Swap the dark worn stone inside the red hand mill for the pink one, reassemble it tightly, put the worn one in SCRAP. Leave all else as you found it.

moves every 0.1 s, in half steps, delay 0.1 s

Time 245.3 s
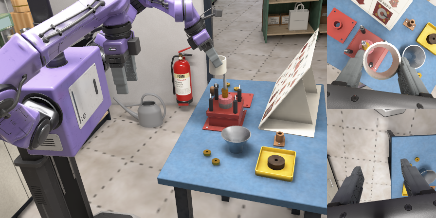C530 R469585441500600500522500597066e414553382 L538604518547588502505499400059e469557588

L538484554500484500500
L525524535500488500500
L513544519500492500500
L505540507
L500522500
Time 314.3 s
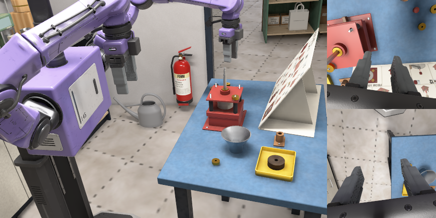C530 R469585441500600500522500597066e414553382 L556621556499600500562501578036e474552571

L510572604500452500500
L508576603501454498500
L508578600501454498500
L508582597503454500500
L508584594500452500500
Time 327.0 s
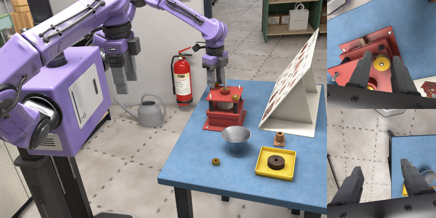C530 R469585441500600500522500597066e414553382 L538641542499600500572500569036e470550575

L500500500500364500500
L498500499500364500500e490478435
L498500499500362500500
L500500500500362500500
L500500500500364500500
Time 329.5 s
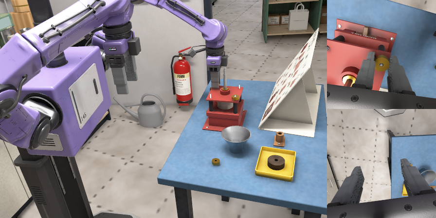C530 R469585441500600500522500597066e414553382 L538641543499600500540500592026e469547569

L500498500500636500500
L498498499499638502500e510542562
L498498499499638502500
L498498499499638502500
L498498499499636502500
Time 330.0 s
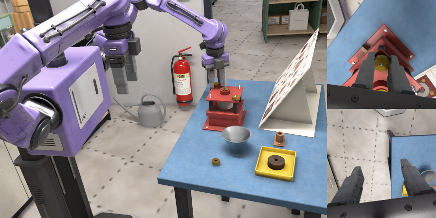C530 R469585441500600500522500597066e414553382 L539641543500600501599500513026e472555582

L498498499500636500500
L497498500500636500500e510548543
L497498500500636500500
L497498500499636502500
L497498500500638500500
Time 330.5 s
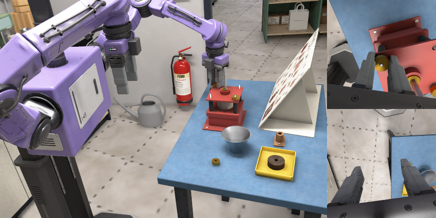C530 R470585441500600500522500597066e414553382 L539641543501600501562500421026e474565592

L497498500500638500500
L497498500500638500500e507540522
L497498500500636500500
L497498500500630500500
L499498502500592500500
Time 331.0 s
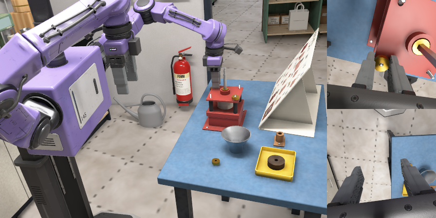C530 R469585441500600500522500597066e414553382 L539642542501600500464500407026e475574597

hold
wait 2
L497496503
L499500502500500500500
hold
hold
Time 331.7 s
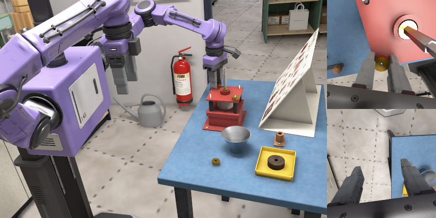C530 R469585440500600500522500597066e414553382 L539642542501600499430500429026e476576598

hold
L499498502502452501511
L497498503502406501500
L497498500500372500500
L498498499500364500500e493466483
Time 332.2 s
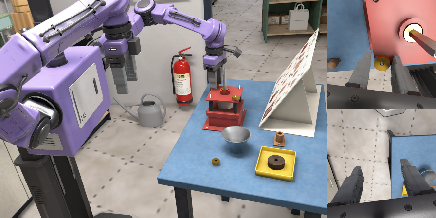C530 R469585441500600500522500598066e414553382 L539641543500600500448500415037e476574597

L498498499500364500500
L500500500500362500500
L499500502500362500500
L500500500500362500500e494460471
L500498500500364500500
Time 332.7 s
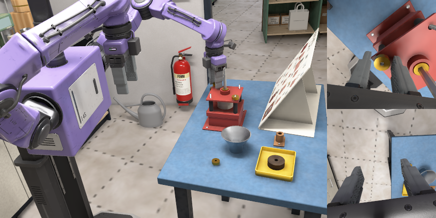C530 R469585441500600500522500598066e414553382 L538641543500600500546500411037e474566592

L500500500500364500500
L500500500500364500500
L500500500500362500500
L500498500500362500500e491460452
L500498500500362500500
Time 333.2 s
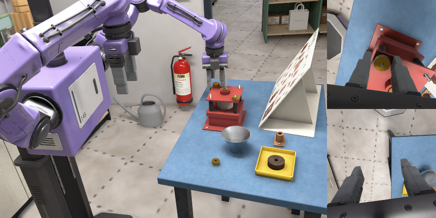C530 R469585441500600500522500597066e414553382 L538641543500600500600500494037e472556584

L500498500500364500500
L499500502500364500500
L498500499500364500500
L498500499499364502500e490472438
L500500500499364502500
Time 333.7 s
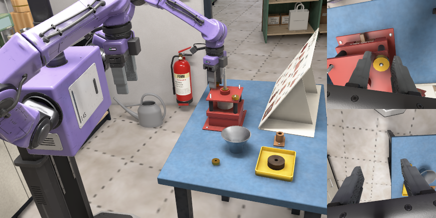C530 R469585441500600500522500597066e414553382 L538641543500600500556500583037e470548571

L500500500500364500500
L500500500500364500500
L500500500500364500500e491488434
L500498500500364500500
L500500500500362500500
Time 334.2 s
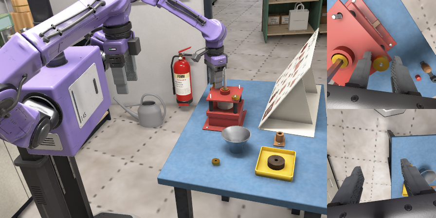C530 R469585441500600500522500597066e414553382 L538641543500600499458501591037e468544557

L500500500500362500500
L500500500500370500500
L500500500500410500500
L500500500500454500500
hold
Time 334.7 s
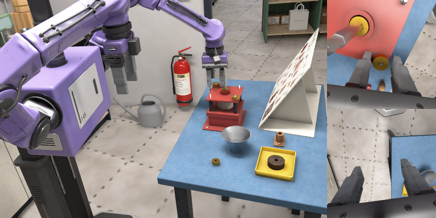C530 R469585441500600500522500597066e414553382 L539641542500600499401501517037e466543543

hold
hold
L500500500500548500464
L498500499500592500500
L500498500500628500500e507498568
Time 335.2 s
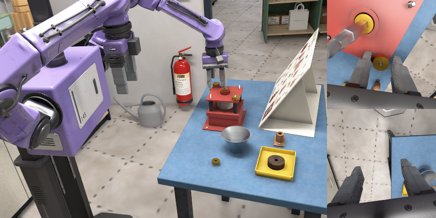C530 R469585441500600500522500597066e414553382 L538641542500600499401500516037e466543543

L497498500500636500500
L497498500500638500500
L497498500500638500500
L497498500499638502500
L497498500499638502500
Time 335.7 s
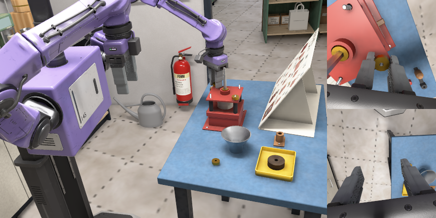C530 R469585441500600500522500597066e414553382 L539641542500600500459500591026e468544557

L497498500499638502500e512524574
L499498502500638500500
L499498502500638500500
L499498502500638500500
L499498502500638500500e512538566
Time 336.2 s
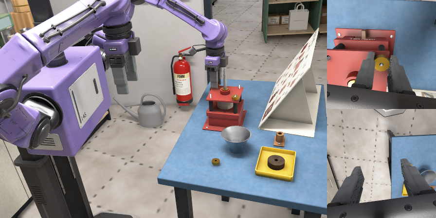C530 R469585441500600500522500597066e414553382 L539641543499600500558500582026e470548572

L499498502500636500500
L499498502500636500500
L499498502500636500500
L497498500500638500500e510548549
L497498500500638500500
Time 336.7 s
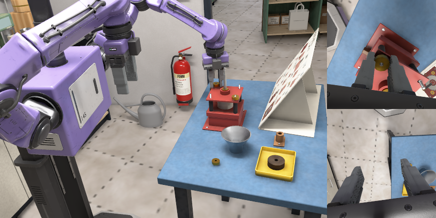C530 R469585441500600500522500597066e414553382 L539642543500600501600500492026e472556584

L499498502499636502500
L499498502499636502500
L499498502500636500500
L499498502500638500500e508544531
L499498502500638500500
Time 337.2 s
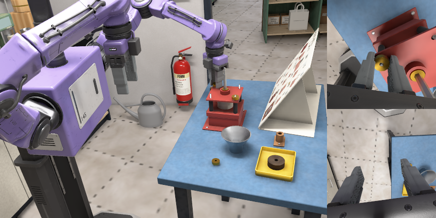C530 R469585441500600500522500597066e414553382 L539642542500600501544500410026e474566593

L499498502500638500500
L499498502500636500500
L499498502500628500500
L499498502500590500500
L499498502500548500500e502516507
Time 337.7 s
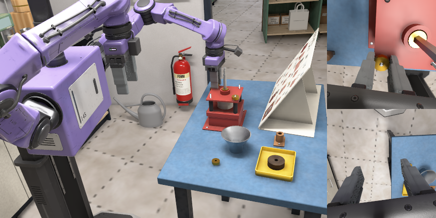C530 R469585440500600500522500597066e414553382 L539642542501600500447500415026e476574597

hold
hold
hold
L499500502500500500500
hold
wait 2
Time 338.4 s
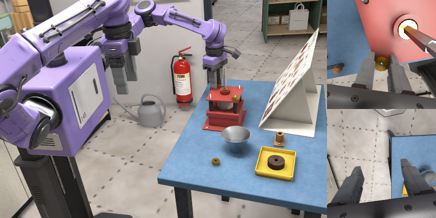C530 R469585440500600500522500597066e414553382 L539642542501600500430500429026e476576598

L499498502500452500510
L499498502500406500500
L499498502500370500500
L498498499500362500500e495464482
L498498499500362500500
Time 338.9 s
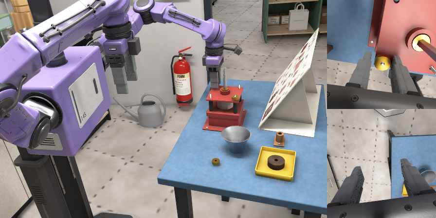C530 R469585441500600500522500598066e414553382 L539642543501600500475500403036e475573597

L498500499500364500500
L500500500500364500500
L500500500500364500500e492460469
L500498500500362500500
L500500500500362500500
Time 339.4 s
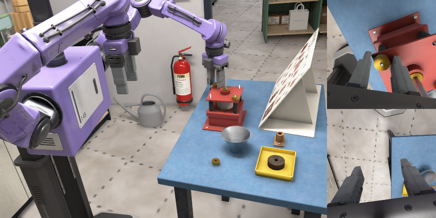C530 R469585441500600500522500598066e414553382 L538642543500600501571500429036e474564591

L500498500500362500500
L500500500500364500500e493458457
L499500502500364500500
L497500500499364502500
L500500500500362500500
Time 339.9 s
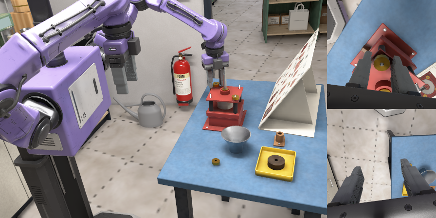C530 R469585441500600500522500597066e414553382 L538642543500600501597500525036e472555582

L498498499500364500500e490466441
L500498500500364500500
L500500500500364500500
L500500500500362500500
L500500500500362500500
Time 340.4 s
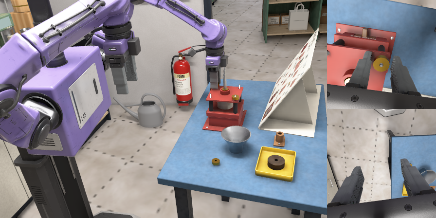C530 R469585441500600500522500597066e414553382 L538642543499600500528500596036e469547569

L500500500500364500500
L500500500500364500500e493488438
L500500500500364500500
L500500500500364500500
L500500500500364500500
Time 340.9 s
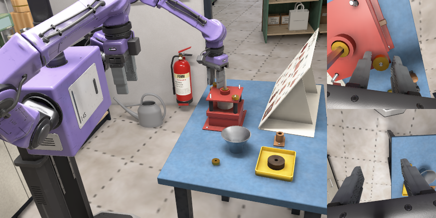C530 R469585441500600500522500597066e414553382 L538641543500600500432500573036e467543554

L500500500500372500500
L498500499500410500500
L500500500500454500500
L500500500500486500500
hold
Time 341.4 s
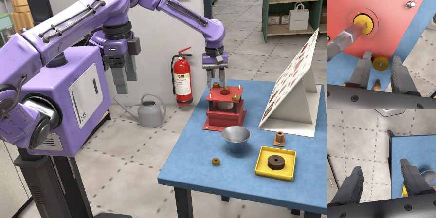C530 R469585441500600500522500597066e414553382 L538641542500600499401500511036e466543543

hold
L500500500500546500464
L500500500500592500500
L497500500500628500500
L497500500500636500500
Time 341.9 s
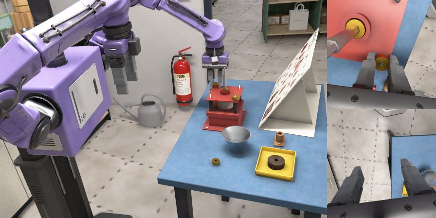C530 R469585441500600500522500597066e414553382 L539642542500600500409500541024e467543545

L497498500499638502500e508506576
L497498500499638502500
L497498500499638502500
L497498500499638502500
L497498500499638502500
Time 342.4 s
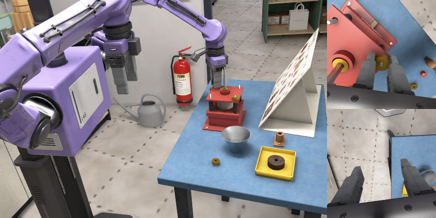C530 R469585441500600500522500597066e414553382 L539642542500600500489500599024e468544560

L497498500499638502500
L497498500499638502500e512532571
L497498500499638502500
L497498500499638502500
L497498500499638502500
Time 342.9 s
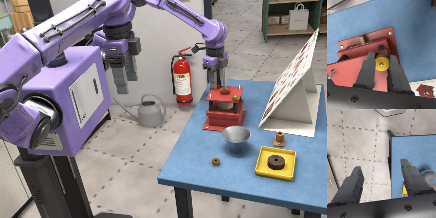C530 R469585441500600500522500597066e414553382 L539642542500600501580500560024e470550575

L499498502500636500500e513546559
L499498502500636500500
L499498502500636500500
L499498502500638500500
L499498502500638500500
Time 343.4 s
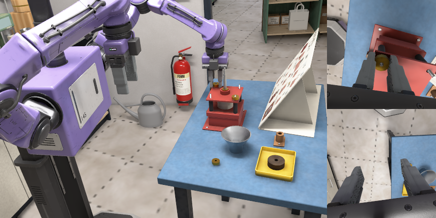C530 R469585441500600500522500597066e414553382 L539642542500600501593500462024e473559587

L499498502500636500500e508546536
L499498502500636500500
L499498502500636500500
L499498502500638500500
L499498502500638500500e507540522
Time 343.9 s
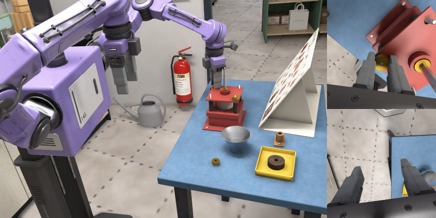C530 R469585441500600500522500597066e414553382 L539642542501600500515500401024e474568594

L499498502500638500500
L499498502500630500500
L499498502500590500500
L499498502500546500500
hold
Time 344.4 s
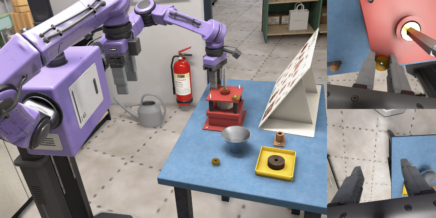C530 R469585441500600500522500597066e414553382 L539642542501600500432500426024e476576598

hold
hold
L499500502500500500500
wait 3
L499498502500452500512
L499498502500406500500
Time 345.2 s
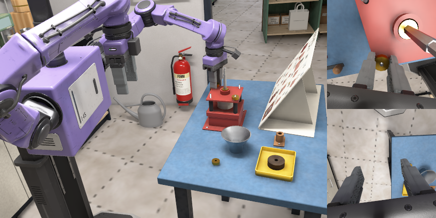C530 R469585440500600500522500597066e414553382 L539642542501600499430500428024e476576598

L499498502500370500500
L498498499500364500500e496464480
L500498497500362500500
L498500499500364500500
L500500500500362500500
